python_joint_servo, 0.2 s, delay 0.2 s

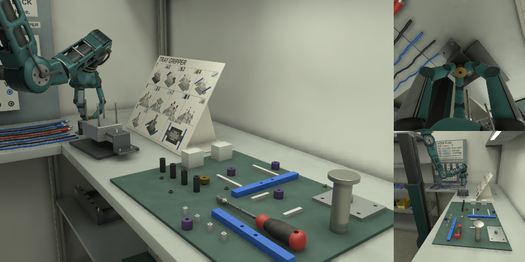R joints -13 12 100 41 -103 110, 422 152 90, 0 0 -100, 12 -99 0, 22, tips 0 -17 153, 18 10 153, -18 10 154. Torso joints 805. Base. Camera -260 -924 361, 72 64 -26, 66 -75 0
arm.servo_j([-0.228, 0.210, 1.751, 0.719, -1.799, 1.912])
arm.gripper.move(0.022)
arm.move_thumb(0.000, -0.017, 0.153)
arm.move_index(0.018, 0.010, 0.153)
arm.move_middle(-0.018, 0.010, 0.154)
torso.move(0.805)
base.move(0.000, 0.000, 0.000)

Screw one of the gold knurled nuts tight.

arm.servo_j([-0.233, 0.184, 1.786, 0.684, -1.720, 2.023])
arm.gripper.move(0.004)
arm.move_thumb(0.000, 0.008, 0.135)
arm.move_index(-0.017, -0.010, 0.125)
arm.move_middle(0.018, -0.010, 0.125)
